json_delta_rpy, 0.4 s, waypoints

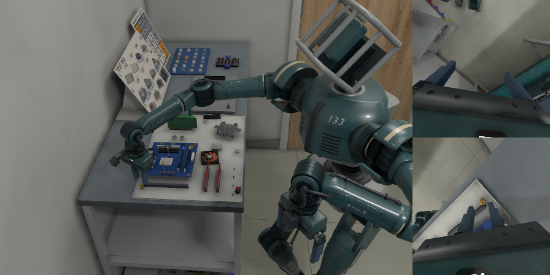R 602 -358 911, 0 0 -100, 43 -90 0, 32. L 413 262 1115, 0 0 -100, 0 100 0, 110. Base. Camera 880 701 1916, -37 -70 -62, -87 49 -4

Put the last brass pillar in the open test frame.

{"right": {"position": {"x": 1.1, "y": -3.2, "z": -34.6}}}
